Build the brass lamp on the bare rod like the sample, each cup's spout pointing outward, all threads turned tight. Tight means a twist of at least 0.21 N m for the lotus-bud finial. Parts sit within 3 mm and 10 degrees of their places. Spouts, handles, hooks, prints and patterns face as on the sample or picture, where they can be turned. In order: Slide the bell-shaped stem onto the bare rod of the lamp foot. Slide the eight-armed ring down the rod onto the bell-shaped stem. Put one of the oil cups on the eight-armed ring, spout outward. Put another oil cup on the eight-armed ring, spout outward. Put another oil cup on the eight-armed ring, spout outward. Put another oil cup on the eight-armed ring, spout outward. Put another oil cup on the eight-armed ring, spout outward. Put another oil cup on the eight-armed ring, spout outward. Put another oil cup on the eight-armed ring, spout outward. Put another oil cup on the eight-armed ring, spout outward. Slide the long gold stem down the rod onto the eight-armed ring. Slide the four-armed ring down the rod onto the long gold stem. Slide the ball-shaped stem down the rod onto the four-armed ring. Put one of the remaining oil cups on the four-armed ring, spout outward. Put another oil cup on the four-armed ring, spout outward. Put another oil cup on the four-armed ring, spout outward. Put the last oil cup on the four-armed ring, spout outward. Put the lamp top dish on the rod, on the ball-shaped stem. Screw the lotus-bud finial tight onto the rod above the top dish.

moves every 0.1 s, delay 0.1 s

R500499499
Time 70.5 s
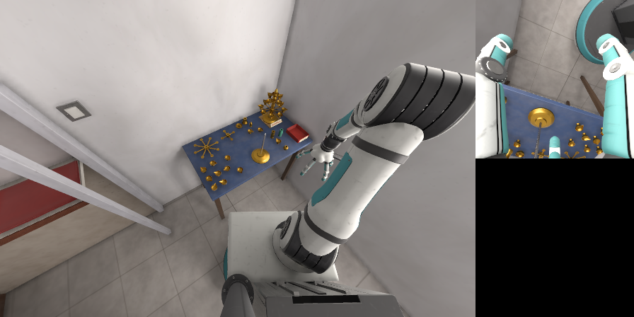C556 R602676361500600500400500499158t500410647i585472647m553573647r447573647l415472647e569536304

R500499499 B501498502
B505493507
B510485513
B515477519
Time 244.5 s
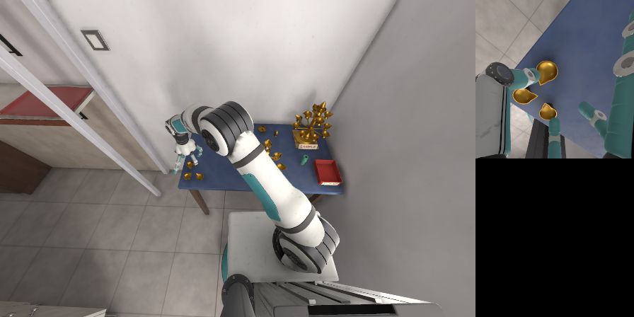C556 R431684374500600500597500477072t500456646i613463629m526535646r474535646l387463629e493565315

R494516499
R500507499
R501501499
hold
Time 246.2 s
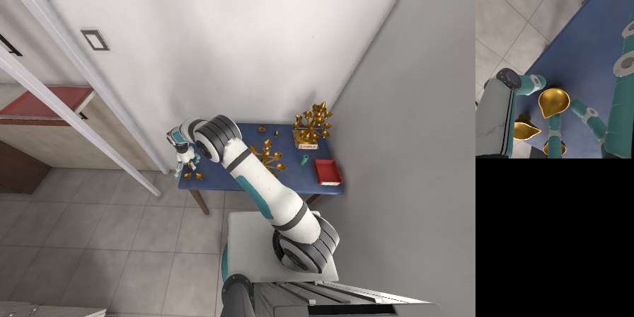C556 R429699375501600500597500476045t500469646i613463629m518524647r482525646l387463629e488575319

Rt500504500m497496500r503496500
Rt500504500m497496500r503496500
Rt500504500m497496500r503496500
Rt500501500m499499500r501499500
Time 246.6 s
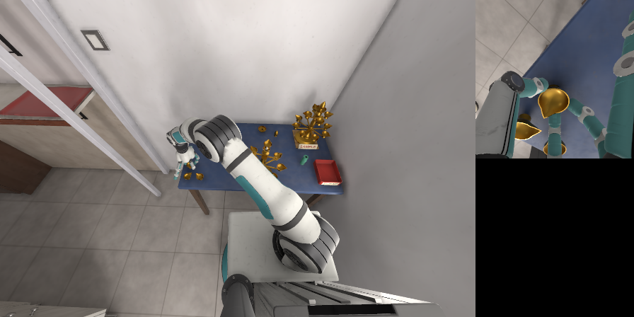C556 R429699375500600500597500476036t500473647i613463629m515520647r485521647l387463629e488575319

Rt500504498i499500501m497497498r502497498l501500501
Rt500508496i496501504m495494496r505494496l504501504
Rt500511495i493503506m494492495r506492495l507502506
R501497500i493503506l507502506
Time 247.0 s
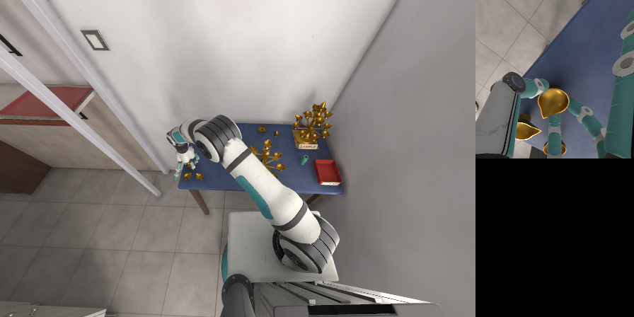C556 R429699375500600500597500476033t500474646i609464633m514519646r485519646l391464632e488575319

R502491499i494502505m495492496l506502505
R503484499500499501500i494502505l506502505
R510477496500496501500i494502504l506502505
R520472493500493500500
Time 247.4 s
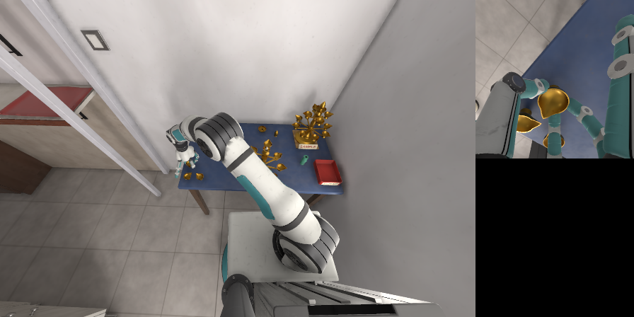C556 R431693374500600500598500479033t500474646i602467639m514519646r486519646l398467639e491570317

R531469491500492500500
R539468489500490500500i495501503
R543468487499489499500i494502504
R543469487499490499500
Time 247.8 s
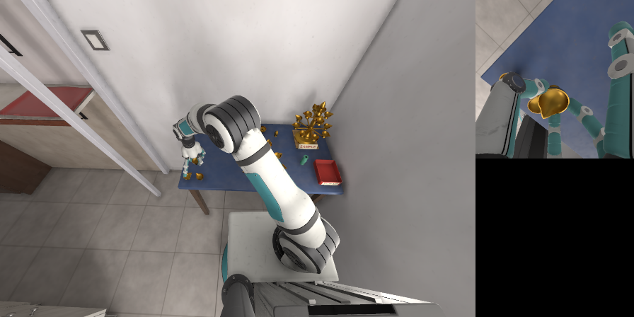C556 R446680370500600500600500493033t500474646i596469642m514519646r486519646l400468640e501553312

R543470487500490500500
R544469487500489500500
R544469487500489499500
R543469487500490499500
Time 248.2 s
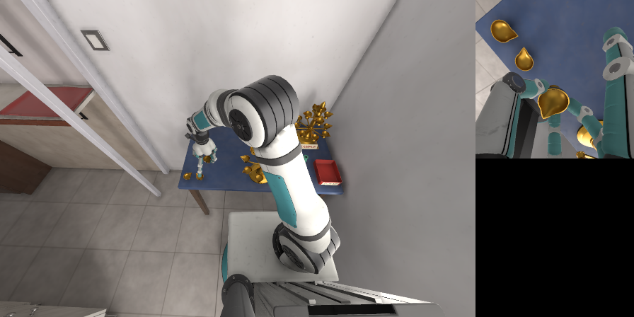C556 R465667365499600501600501510033t500474646i593470644m514519646r486519646l400468640e515539303

R543469487499490499500
R544469487499489499500
R544470488500489499500
R545470489500490499500
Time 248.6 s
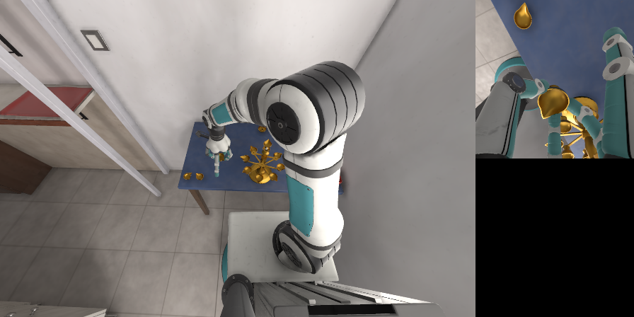C556 R484654360500600501597500526033t500474646i593470644m514519646r486519646l400468640e528529291

R545471490500490500500
R546472491500489500500
R547473492499489499500
R548474494499490499500
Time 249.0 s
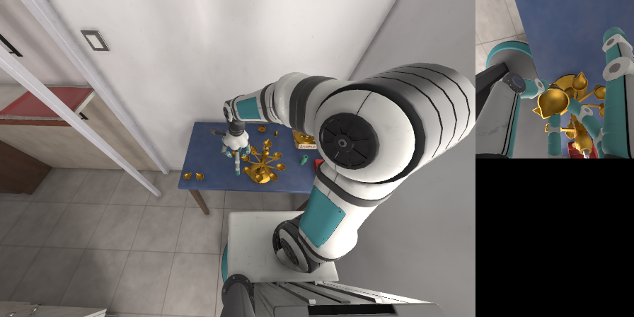C556 R503642356499600500591501541033t500474646i593470644m514519646r486519646l400468640e540524277

R549476497500490499500
R550479499500489499500
R551483503500489499500
R552487507500490499500
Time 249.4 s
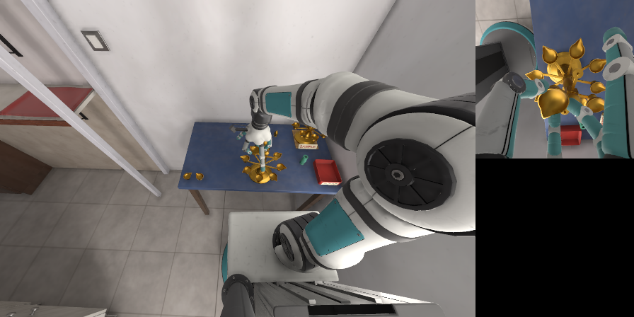C556 R525633355499600500583500555033t500474646i593470644m514519646r486519646l400468640e545523267

R551496509500490499500
R547505510500490499500
R537516508500492499500
R525524506500493499500
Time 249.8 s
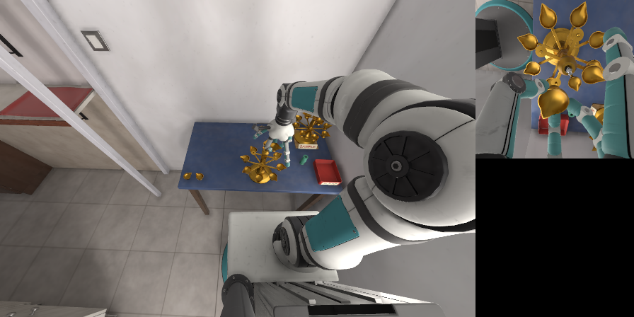C556 R544635359499600500575500567033t500474646i593470644m514519646r486519646l400468640e546523269

R513524503500494499500
R506518501500496500500
R502510500
R501503499
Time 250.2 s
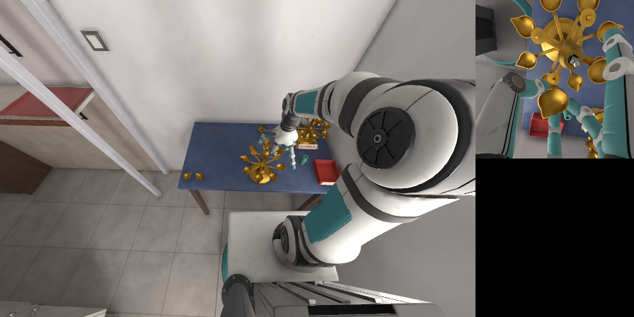C556 R548643360499600500570500571033t500474646i593470644m514519646r486519646l400468640e546523275

hold
hold
R500505500500499499500
R499511500499499499500
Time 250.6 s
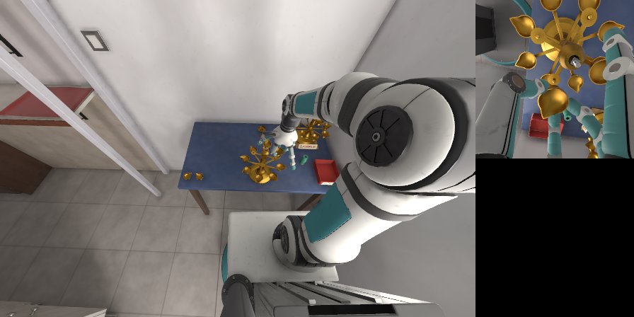C556 R548644360500600500570500572033t500474646i593470644m514519646r486519646l400468640e546524276

R499513500498499500500
R500512500498499500500
R501510500
R501508499
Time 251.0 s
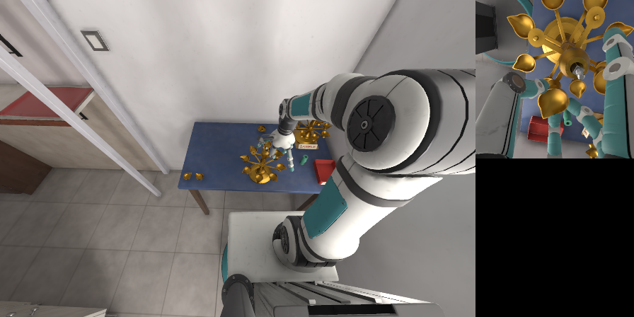C556 R547650360501600497569501573033t500474646i593470644m514519646r486519646l400468640e546524281

R501506499
R501505500
hold
hold
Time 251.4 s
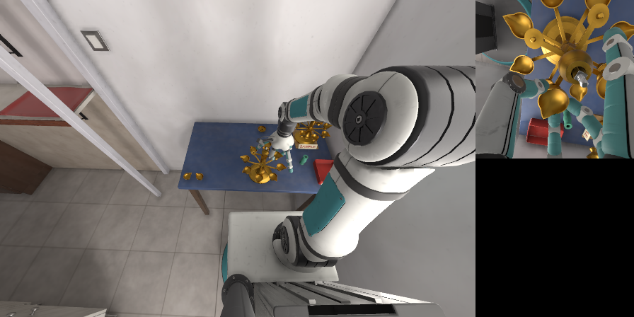C556 R547652360501600497569501572033t500474646i593470644m514519646r486519646l400468640e546525283

R501499499
Rt500511495i500500499r506494497
Rt500508496m496495497r504495498
Rt500503499i501500500m499498499r501498499
Rt500499500i501500500m501500500r500500499
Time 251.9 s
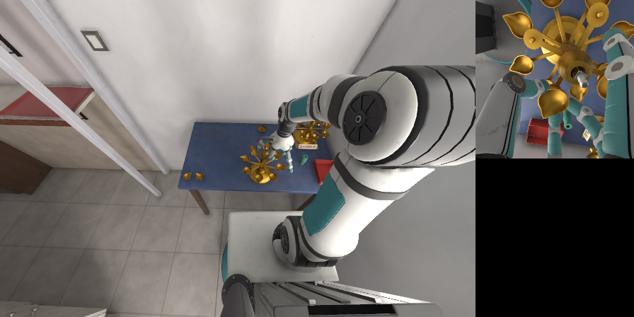C556 R547652360501600498569501572033t500474646i593470644m514519646r485520646l400468640e546525283

hold
Rt500499500m500501500r500501500
Rt500499500m500501500r499501500
Rt500497500m501503500r498503500
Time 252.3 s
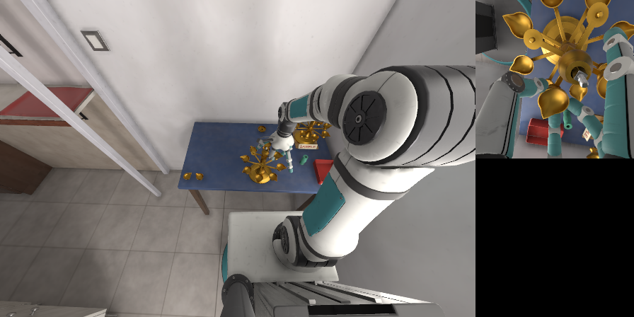C556 R547652360501600498569501572037t500472646i593470644m515520647r485521646l400468640e546525283

Rt500493500i506498496m505507500r495506500l496499497
Rt500491500i512496492m507509500r494508500l493498494
Ri512496492l490497492
Rt500497500i512496491r497504501l491497493
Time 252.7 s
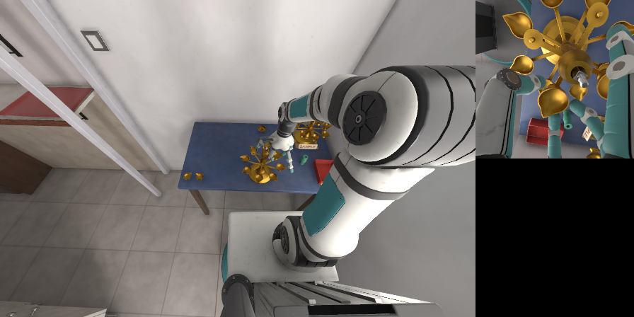C556 R547652360501600498569501572053t500464646i601467639m520527647r480527646l396466637e546525283

Ri509497493m501502500l493498494
Ri506498494
Rr500501500l498499498
Ri503499497l497499497
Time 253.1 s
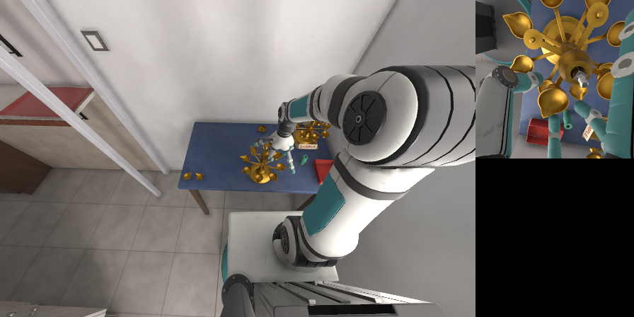C556 R547652360501600498569501572059t500462646i610465632m522530647r478530647l390464632e546525283

Ri502499498
hold
R501498499t500498500i504499496m501502500r499501500
R501492499t500495500i504499496m503504500r497504500
R501484500t500494500m504505500r496505500
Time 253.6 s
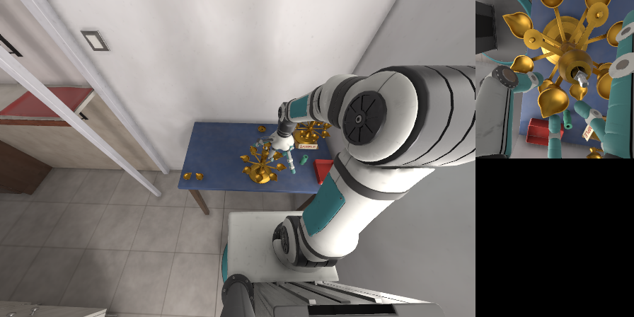C556 R547652360501600497569501572061t500461647i610465632m522531647r478531647l389464631e546525282

R499476500
R496471500
R489467499500501499500
R481466499
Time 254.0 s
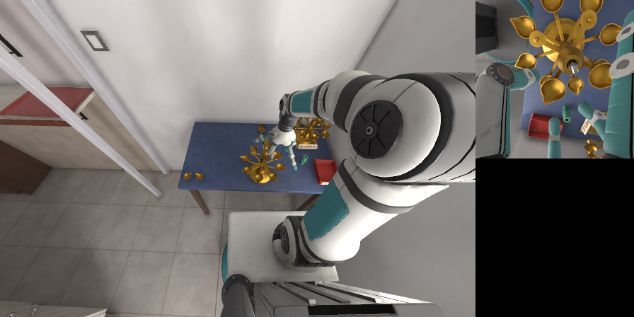C556 R546641361501600498569501572072t500456647i610465632m526535647r474535647l389464631e546523275

R470474498
R460487498500500499500
R454500498
R451510497
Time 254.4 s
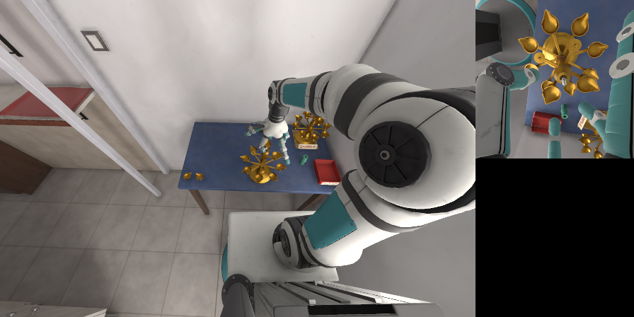C556 R531632360503600498570499572072t500456647i610465632m526535647r474535647l389464631e544523273

R451516496500501500500
R452520497500501499500
R453523497
R454525497500500500500
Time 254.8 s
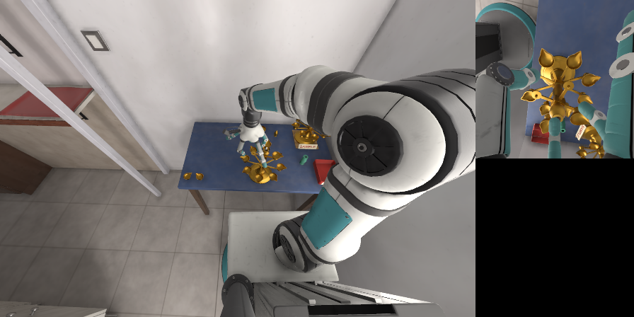C556 R509640359505600498570498571072t500456647i610465632m526535647r474535647l389464631e538525281

R456526497500501500500
R457527497501501500500
R457528497
R457529497500500500500
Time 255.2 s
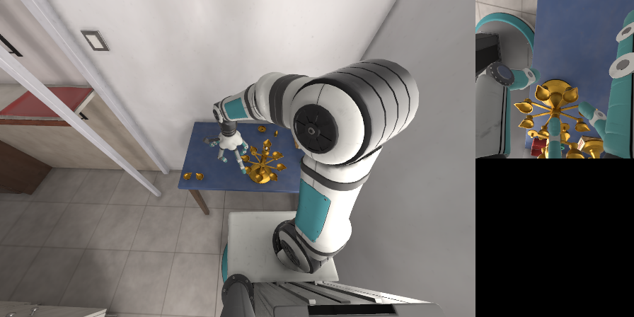C556 R489651358507600498571497570072t500456647i610465632m526535647r474535647l389464631e528529291

R457529497500500499500
R457529496
R457529496501501500500
R458528497
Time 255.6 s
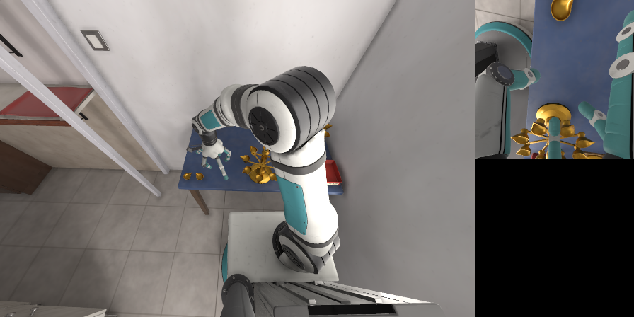C556 R469665357509600498571495570072t500456647i610465632m526535647r474535647l389464631e514538300

R459529497500501500500
R460531497
R466533497501500500500
R475532497501500500500
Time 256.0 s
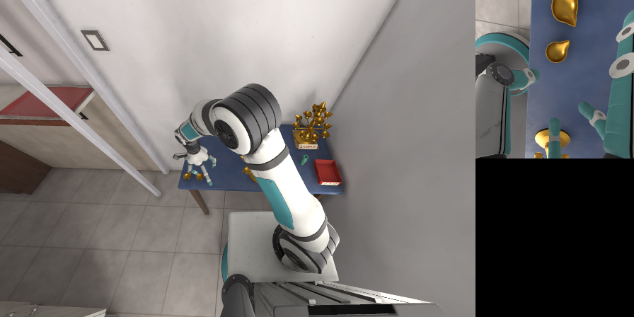C556 R451679356510599498572494569072t500456647i610465632m526535647r474535647l389464631e500550306

R486526498
R496518499500500500500
R500508499
hold
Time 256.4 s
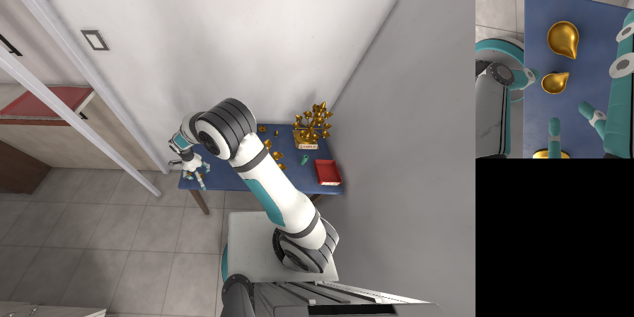C556 R446689355511599498572493569072t500456647i610465632m526535647r474535647l389464631e495556308

hold
hold
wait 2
R501505499t500503500i503499497m498497500r502497500l499499499
R501512498500499500500t500505500m497496500r503496500
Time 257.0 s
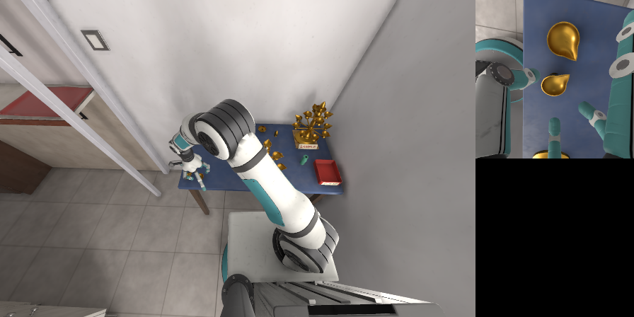C556 R446690355511599498572494569072t500456647i610465632m526535647r474535647l389464631e494556309

R502516498t500505500m497496500r503496500
R502517498500499501500t500505500m497496500r503496500l499500499
R502514499501499501500t500505500m497496500r503496500
R502510499t500505500m497496500r503496500
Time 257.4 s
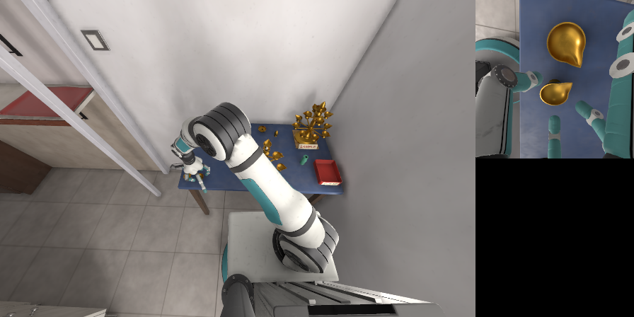C556 R446697355510599498571494570059t500463646i610465632m522531647r478531647l388463630e492560310

R501505499t500505500m497496500r503496500
Rt500505500m497496500r503496500
Rt500505500m497496500r503496500
Rt500505500m497496500r503496500
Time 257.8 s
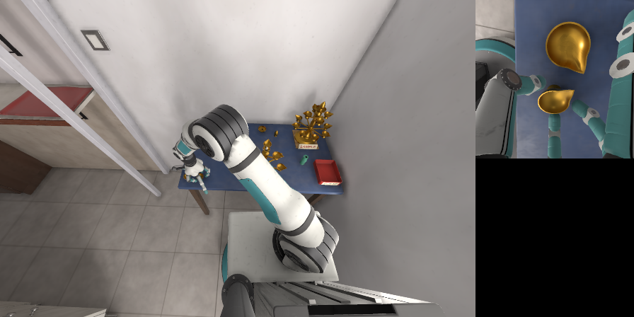C556 R446699355510599499571494570047t500469646i610465632m519526647r481526647l389464631e492561311

Rt500505500m497496500r503496500
Rt500505500m497496500r503495500
Rt500505500m497496500r504495500
Rt500499500m497496500r501499499
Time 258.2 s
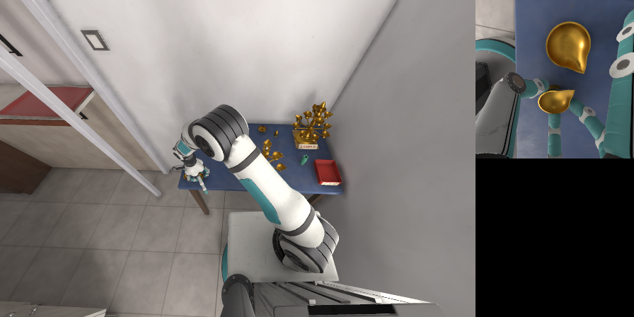C556 R446699355510599499571494570037t500474647i610465632m516521647r484522648l389464631e492561311

Rm498498500
Rt500506497i502499498m498497498r503495497l499500499
Rt500512496i499500501m497496497r505492497l502501501
Rt500511496i495501504m497496497l505502504
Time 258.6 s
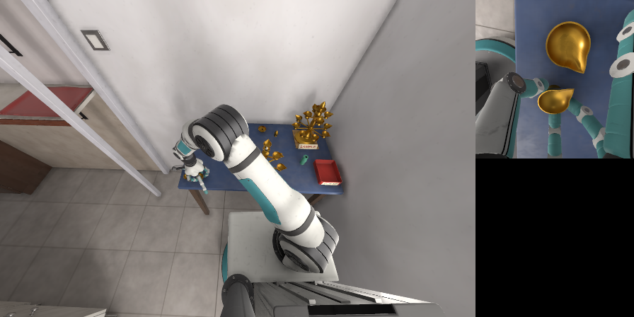C556 R446699355510599499571494570034t500474647i610464632m514519647r485521646l390464632e492561311

R501497499i493502505m497495497l506502505
R501492499i493502505r504492497l504501503
R503485500500499500500i494502505l502501502
R508479505500498500500i494502504l501500501
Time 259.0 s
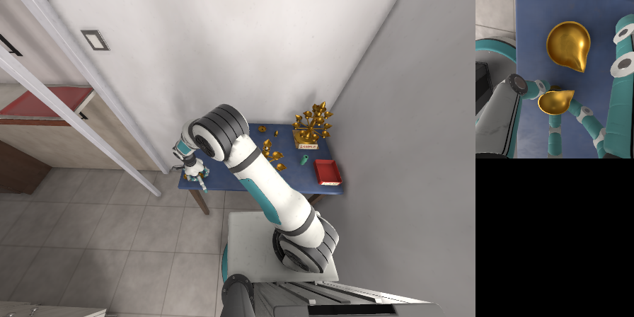C556 R446697355510599499571494571033t500476647i602467638m514519646r485521647l399467639e493559310

R514475510500497500500i494502504r504491497
R523473517500495500500t500510495m497494497r504490496l501500500
R531472522500494501500t500511495i496501502m496493497
R536472522500495501500r505489495
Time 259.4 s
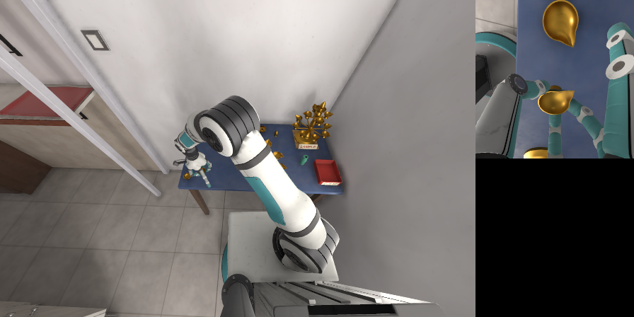C556 R454687361510600499566494575033t500476647i597469642m514519646r485521647l402468641e501551310

R538471518500495500500t500512495i497501502
R540471512500494499500i497501502m497493497
R541471508500494499500
R542471505500495500500t500512494i499500500
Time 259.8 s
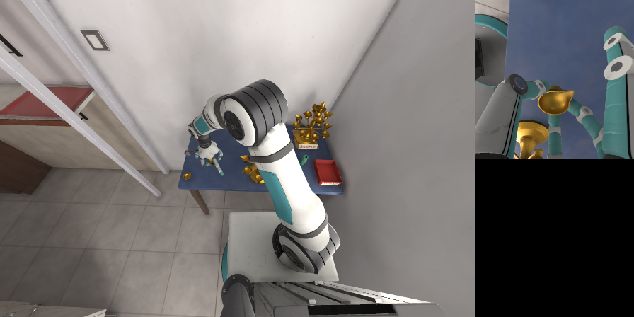C556 R470674368509600500559494580033t500476647i593470644m514519646r485521647l405469643e513542308

R542471503500495500500
R542471500500494500500
R543471498500494500500i498501500
R543471497500495499500
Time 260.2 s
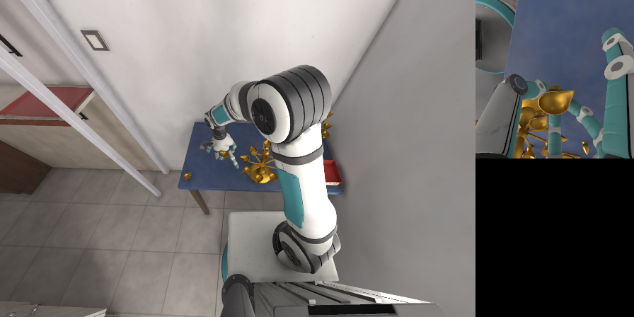C556 R489662369508600501552495585033t500476647i592470644m514519646r485521647l405469643e526533300

R543472497500495499500
R542472497500494500500
R542472497500494500500
R538475497500495499500
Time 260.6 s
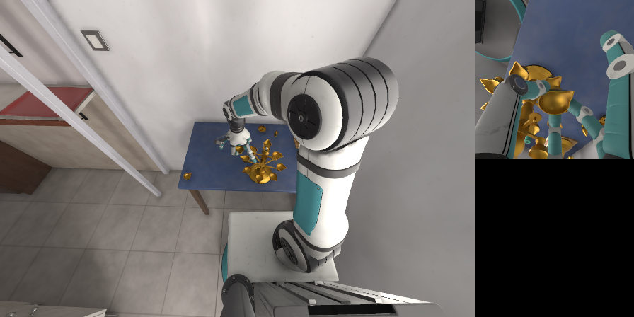C556 R507650368508600502544495589033t500476647i590471644m514519646r485521647l405469643e536527290

R532480497500496499500
R523489498500497499500
R515498498500498500500i499500501r504488495
R508501499
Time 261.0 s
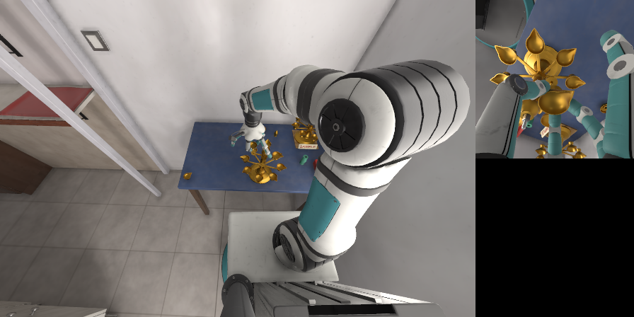C556 R519643368508600502539494592033t500476647i590471644m514519646r485521647l405469643e540525284

hold
R501499499500500499500
hold
hold
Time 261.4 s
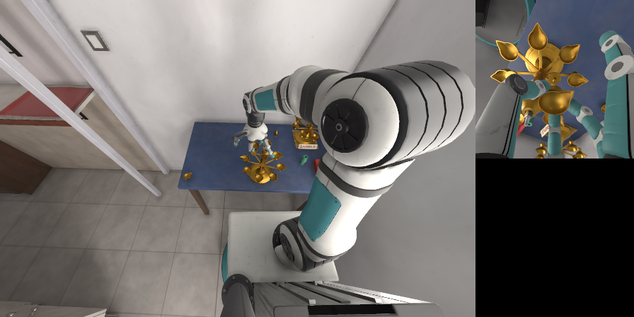C556 R520644368509600502539494592033t500476647i589471645m514519646r485521647l405469643e540525284

R500505499500500499500
R500511499499500498500
R500513499499500498500
R500512499499500498500t500510495m499494497r503490495
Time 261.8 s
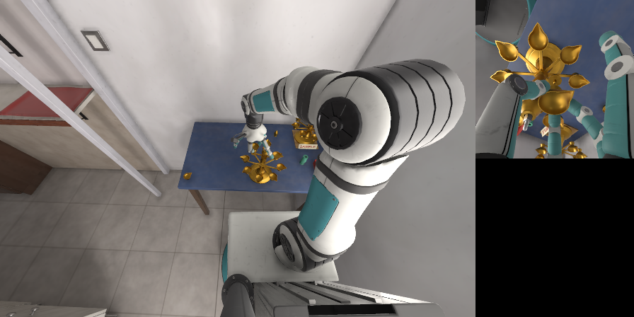C556 R520647368511599501539494592033t500476647i589471645m514519646r485521647l405469643e539526288

R501510498t500508496m500495498r502491496
R501507499
R501506499t500510496r502492497
R501505500m499496499
